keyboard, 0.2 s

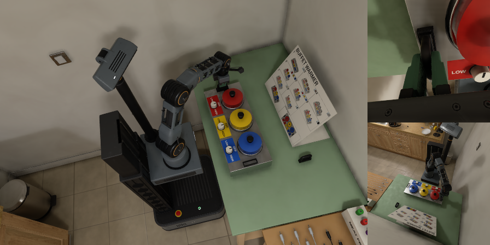R -6 1250 949, -4 100 1, 23 2 -97, 11. Base. Camera 2240, -15 86 49, 98 17 0

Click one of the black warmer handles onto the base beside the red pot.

> f9 x11
